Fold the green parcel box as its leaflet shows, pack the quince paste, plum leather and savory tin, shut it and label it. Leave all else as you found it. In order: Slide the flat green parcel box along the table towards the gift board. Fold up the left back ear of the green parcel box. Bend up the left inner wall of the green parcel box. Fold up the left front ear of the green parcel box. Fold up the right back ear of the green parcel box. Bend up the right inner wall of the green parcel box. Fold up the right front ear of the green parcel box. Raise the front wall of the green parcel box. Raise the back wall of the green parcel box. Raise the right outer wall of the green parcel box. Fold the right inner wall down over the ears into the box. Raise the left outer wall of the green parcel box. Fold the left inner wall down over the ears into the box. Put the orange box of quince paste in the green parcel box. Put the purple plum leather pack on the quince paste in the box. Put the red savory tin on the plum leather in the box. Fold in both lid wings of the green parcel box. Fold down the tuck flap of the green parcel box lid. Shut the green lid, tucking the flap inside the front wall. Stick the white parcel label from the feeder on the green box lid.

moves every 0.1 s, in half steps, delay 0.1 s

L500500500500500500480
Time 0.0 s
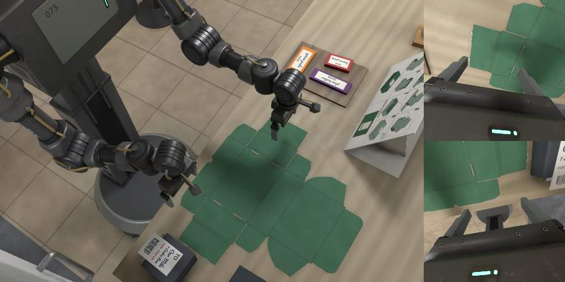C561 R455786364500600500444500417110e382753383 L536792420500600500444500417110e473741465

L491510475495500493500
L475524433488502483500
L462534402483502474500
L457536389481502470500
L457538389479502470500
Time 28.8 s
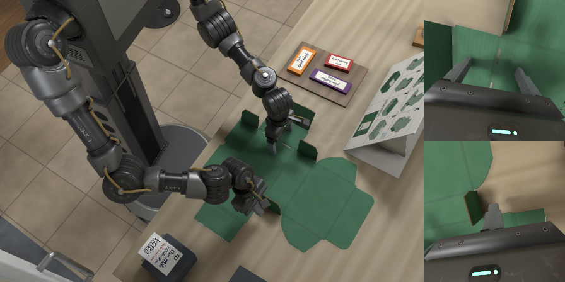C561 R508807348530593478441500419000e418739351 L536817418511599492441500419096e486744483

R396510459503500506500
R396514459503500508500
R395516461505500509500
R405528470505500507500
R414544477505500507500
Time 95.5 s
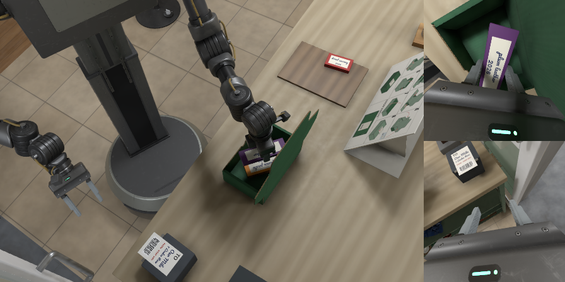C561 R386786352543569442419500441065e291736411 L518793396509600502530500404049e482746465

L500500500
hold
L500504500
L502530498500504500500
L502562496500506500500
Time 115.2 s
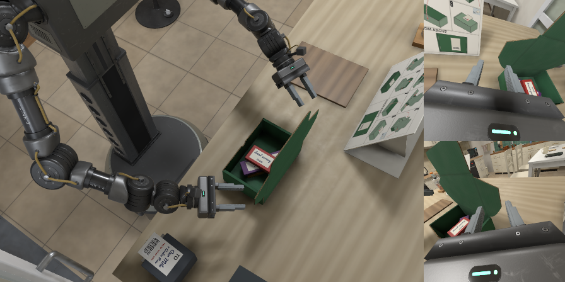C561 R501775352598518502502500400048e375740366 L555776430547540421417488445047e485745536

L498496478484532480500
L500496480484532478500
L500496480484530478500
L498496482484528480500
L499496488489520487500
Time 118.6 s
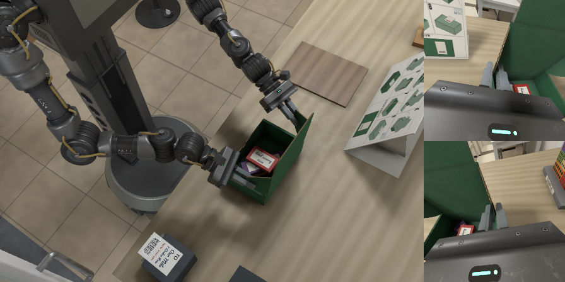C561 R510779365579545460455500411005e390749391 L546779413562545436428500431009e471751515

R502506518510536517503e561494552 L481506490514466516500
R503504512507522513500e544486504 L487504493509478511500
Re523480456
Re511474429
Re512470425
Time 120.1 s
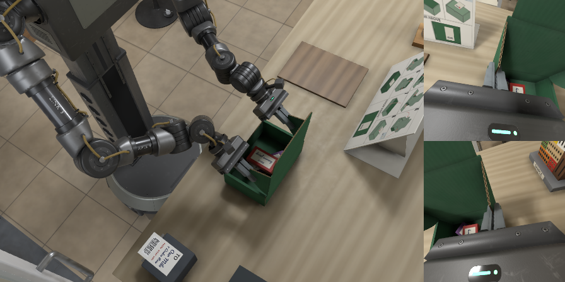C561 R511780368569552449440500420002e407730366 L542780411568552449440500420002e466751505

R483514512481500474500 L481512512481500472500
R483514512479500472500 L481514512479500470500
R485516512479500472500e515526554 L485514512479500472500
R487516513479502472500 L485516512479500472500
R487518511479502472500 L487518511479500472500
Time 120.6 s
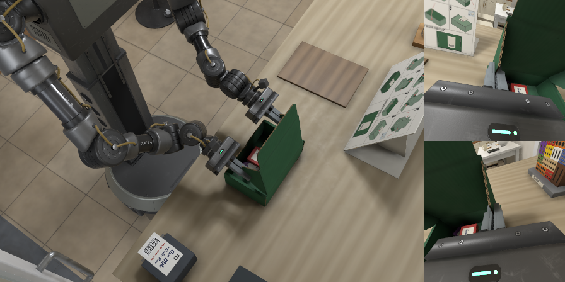C561 R507784371578525443441500420002e410735377 L538784414578525442440500420002e459754510

R485518511479502472500 L485518511479500472500
R487516509479500474500 L487518509481500474500
R489516507482500478500 L489516507484498478500
R491516507484502480500 L491514505486498480500
R493508505489502485500e510514602 L494510503489500487500
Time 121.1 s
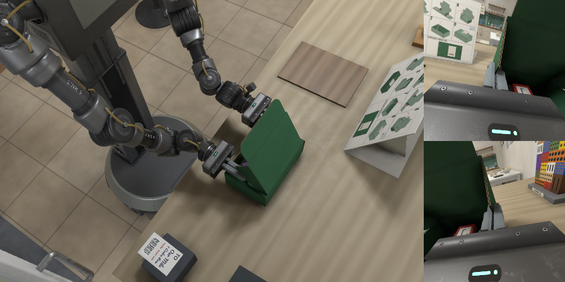C561 R504789373581499441441500419002e411743401 L536788416580498441441500420002e456753505

Re507504553 L496504504
hold
hold
hold
R498498500
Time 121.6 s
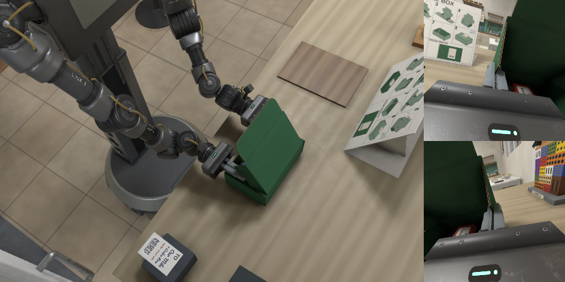C561 R504789373580495441440501420002e412744407 L535789416580495441440500420002e456753503

hold
R498496502
hold
hold
L500500500500500500524
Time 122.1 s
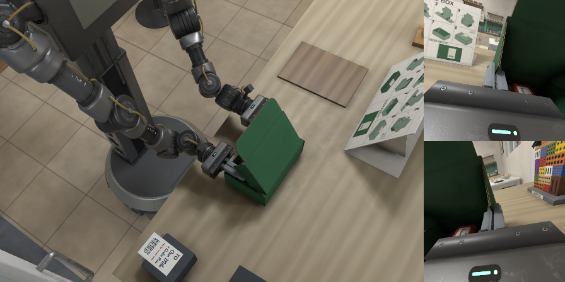C561 R503789374580495440440500420002e412744407 L535789416580495440440500420002e456753504

hold
hold
hold
L500500500
L478496518
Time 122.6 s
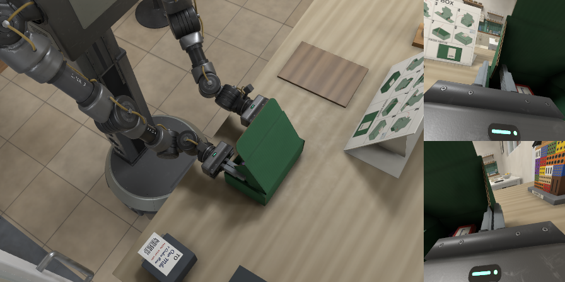C561 R504789374580496440440500420002e412744406 L535789416580495440440500420026e456753503

L447488543500500500490e465514565
L431476549505504507500e464514601
L437460530511512513500
L447448509516520520500
L452446499520524522500
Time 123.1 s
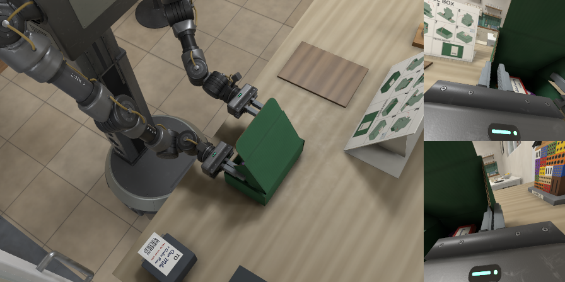C561 R503789374580495440440500420002e412744407 L522782424576505435435500424016e451755525

L459434488518524520500
L468416475515524514500
L476402463511524509500
L482400460509522507500
L484400458507522507500
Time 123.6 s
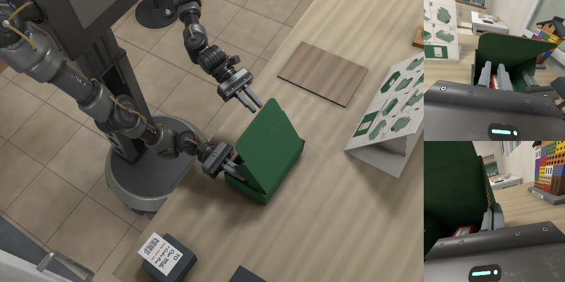C561 R503789374580495440440500420002e412744407 L514761418560523423421501439016e459754533

L486400458507522507500e567490479
L497422447507520507500e574486463
L513458431506516505500e576482447
L531496415504514502500e567480434
L542522408504512502500e555480429
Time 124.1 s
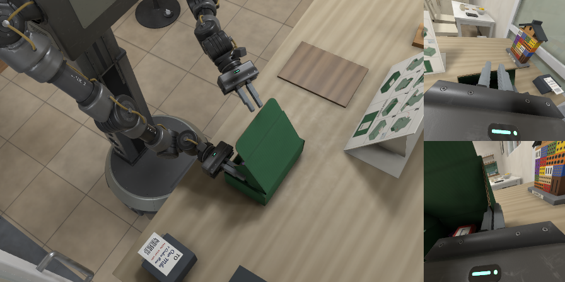C561 R504789374580496440440500420002e412744407 L515746403546530416412500452016e476750522

L535532429e536486445
L518532466e513494475
L490536503
L469542527
L460548540
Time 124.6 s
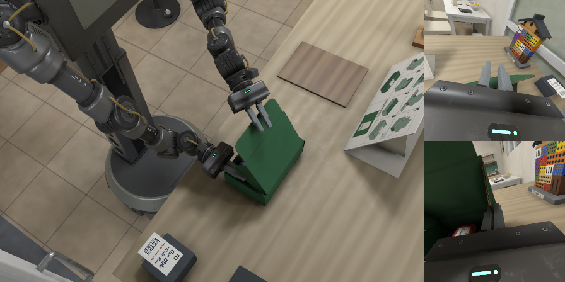C561 R504789374580496440440500420002e412744407 L517754395543531415411500454016e477749517

L463554548
L473560544
L481570530
L497574512
L515576493
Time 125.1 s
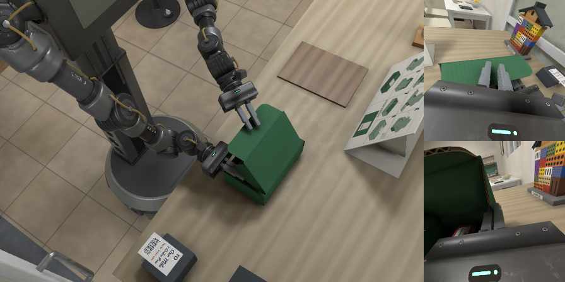C561 R503789374580495440440499420002e412744408 L511768403543530415411500455016e470752525

L537564476
L550552465
L532534479
L500516504
L465496527
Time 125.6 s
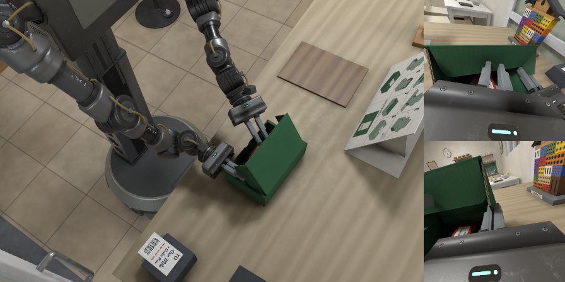C561 R504789373580496440440499420002e412744407 L517778399543531415411500455016e472751520

L450474537
L459470530
L478484516
L496498504
hold
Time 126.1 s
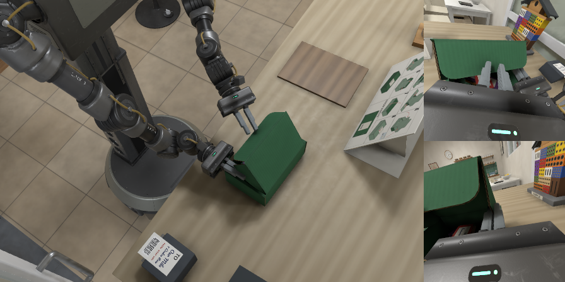C561 R503789374580495440440499420002e412744408 L510774404543531415411500454016e468752526

hold
hold
R498496502500498498524
hold
R498498500
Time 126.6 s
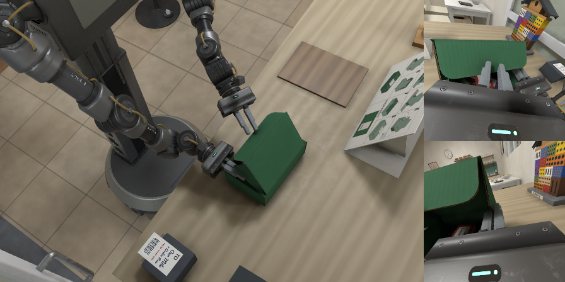C561 R504789374580495440440499420006e412744406 L510774404543531415411500454016e468752526

R498498500500500498500
hold
R500500500
R493500505
R465496527
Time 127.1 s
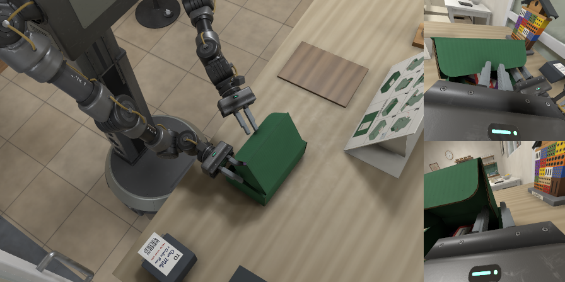C561 R503788374580495441440500420026e411744407 L510774404543531415411500454016e468752526

R435494544502500502490
R437486542503498506500e435520443
R461470524505496507500e438514439
R481454512505494507500e452502435
R483458512505492509500
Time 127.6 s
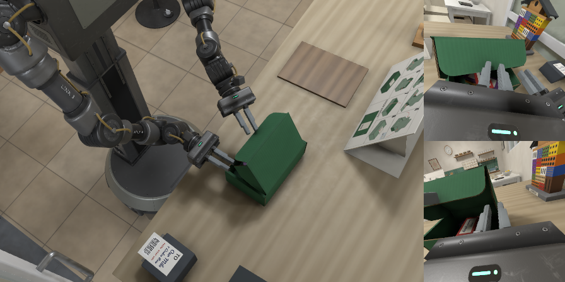C561 R492783382582501442442500418016e399747393 L510774404543531415411500454016e468752526

R491458513507490511500e474488437
R513446509509484515500e474482425
R540428506510476519500e477470413
R556418502510470521500
R566420501510468519500
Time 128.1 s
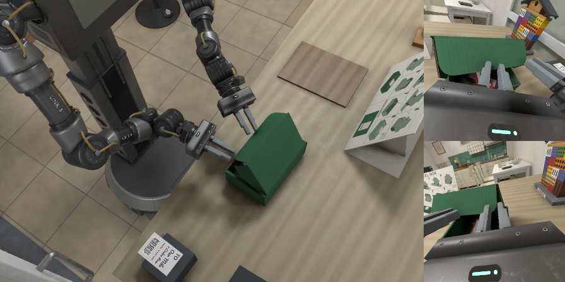C561 R497768384588517457456499410016e394740373 L510774404543531415411500454016e468752526

R575440498508470519500
R585464495506472517500 L504500498
R592500487505478513500 L510500499
R584528484503484508500e548466487 L514502499
R551540493 L510508501
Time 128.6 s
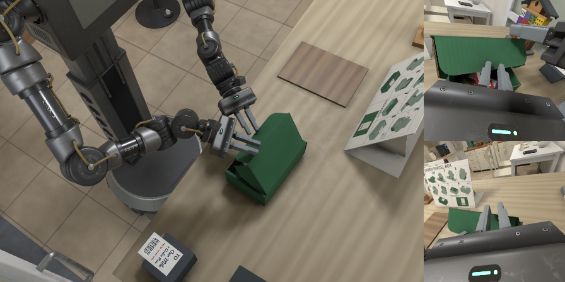C561 R517762382593529476475500403016e403727360 L511774404543531415411500455016e469752526

R512540505 L500518504500502500500
R480542518502498502500 L487536511500506500500
R465548525 L481552512500508500500
R466552523 L487560509
R474550517 L496558502e498500496
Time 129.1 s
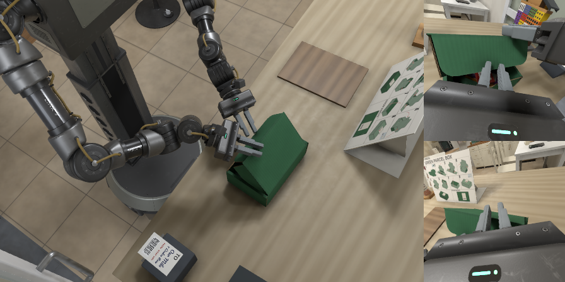C561 R514770386593530479478501403016e401731363 L509783406540531414409500458016e468752527

R478548514 L498550500e499500492
R480542514 L498538500e497500492
R483538512 L498526500e495502493
R485536511 L496518502e494502495
R485536511 L496514504
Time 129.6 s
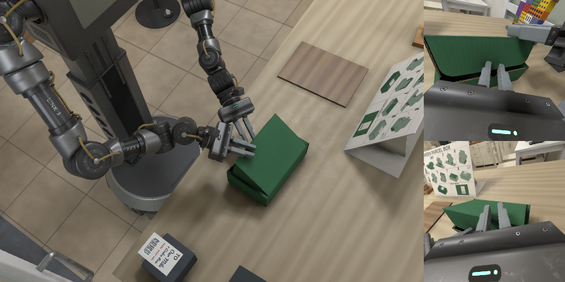C561 R510779389593530479477500403016e399735368 L508792407540531414409500458016e467753526

R487538509 L491508511
R485546511 L478494534
R485552511e499516528 L472480561
R487552511e501516528 L483464585
R489552509e503516530 L501460585
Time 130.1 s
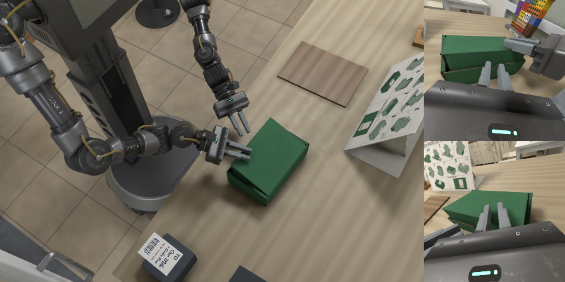C561 R507789392593530478477500403016e398739373 L504790418540531414409500458016e465752538

R493548505 L509474553
R498538500
R498524498 L500500498
hold
hold
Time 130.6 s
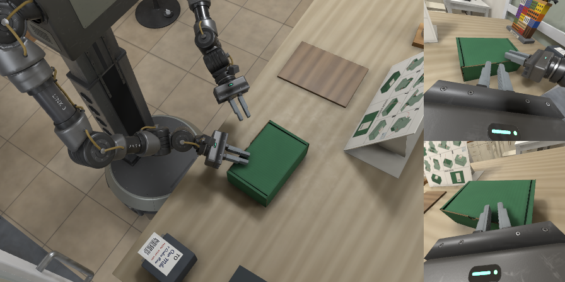C561 R506796392593530478477500403016e398741378 L505786424540531414409500458016e466750545

hold
hold
hold
hold
hold
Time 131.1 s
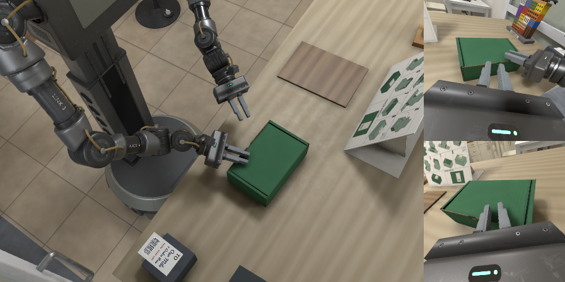C561 R506796392593530478477500403016e398741378 L505786424540531414409500458016e466750545

R496478502 L502466516
R489452507 L503438532
R469426509 L503446528
R443428506502500500508e459484446 L501476512
R427452483515502493500e443486444
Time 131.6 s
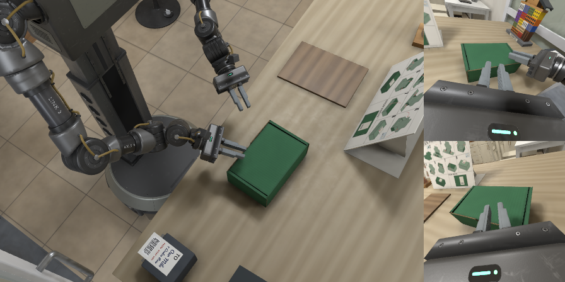C561 R500785394593531478477500403016e393739370 L505778429540531414409500458016e467748551

R426480456529506487500e431488449
R424500440538506486500e420488454
R426502440538506486500e420484458
R426500442538506484500e421482462
R427500444538506484500e427482468
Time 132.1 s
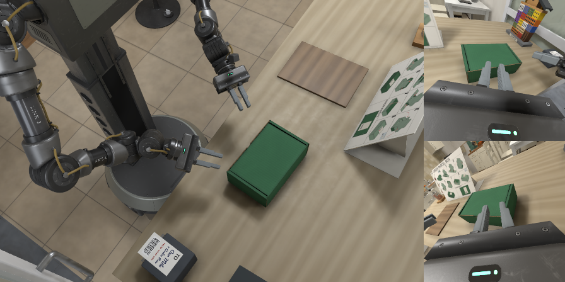C561 R481783382595526482474531408024e374735359 L505778429540531414409500458016e468748551

R428500442538506484500e429480471
R426502442538506486500e430478475
R426502440538506486500e434478477
R426500442538506484500e438478482
R428500442538506484500
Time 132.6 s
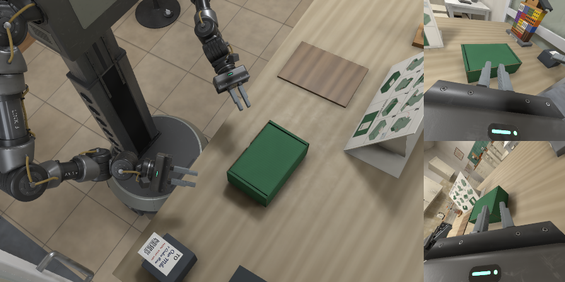C561 R462783368597519484476562425024e357729352 L505778429540531414409500458016e468748551

R426500442540506484500
R428502440540506486500
R426502440538506486500
R426500440538506486500
R426500442538508484500e462486502
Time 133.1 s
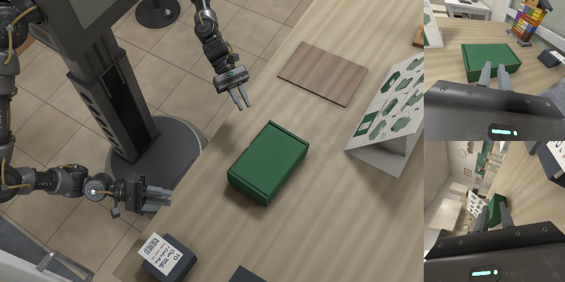C561 R444783353598511485483586451024e343725351 L505778429540531414409500458016e468748551

R426500440538508484500
R428502442538506486500
R426502440540506486500
R426500440540506484500
R428500440538508484500
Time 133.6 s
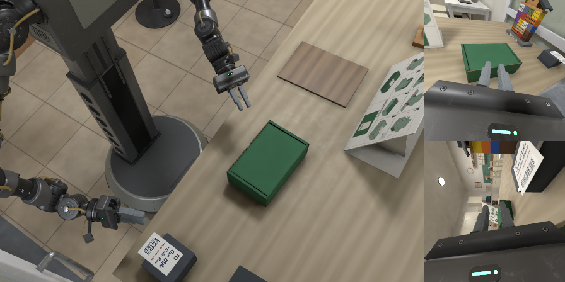C561 R425783339598503482493598483024e334723354 L505778429540531414409500458016e468748551

R431500443536506486500
R454502463523504490500
R481500486510502497500
hold
hold
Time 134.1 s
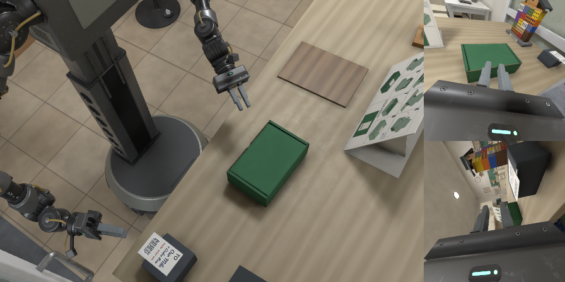C561 R415783331598500479500600500024e330724357 L505778429540531414409500458016e468748551

hold
hold
hold
R502502500
hold
hold
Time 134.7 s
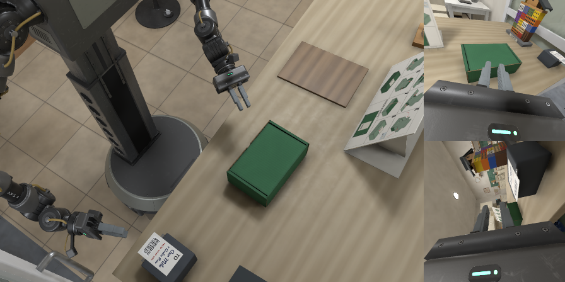C561 R415784331598500479500600500024e330724357 L505778429540531414409500458016e468748551

hold
R502532502e507534533 L522504486512508503500
R508564503500498500500e524566563 L545506470523516506500
R522582500500498500500e548582577 L564506462531518509500
R539572494500498500500e566572565 L564508462531518509500
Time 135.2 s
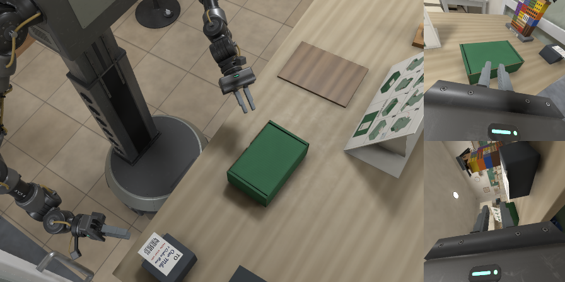C561 R417793331598500480500600500024e335734367 L512778424532543415406502465016e480745546

R545546493e554544538 L562506464531518509500
R543518490e531516511 L560506466533520509500
R541502490e517500496 L558504468533518509500
R541500492e515500493 L558504466533518509500
R531500495e511500495 L558504466531518509500
